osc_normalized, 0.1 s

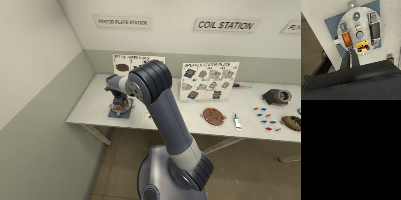R 401 396 934, 0 0 -100, 100 1 0, 8. Base. Head 6 53. Camera 15 162 1531, 60 6 -80, 10 -100 0

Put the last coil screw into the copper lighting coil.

[-0.001, -0.004, -0.012, 0.000, 0.000, 0.000, 1.00, 0.000, 0.000, 0.000, 0.000, 0.000]
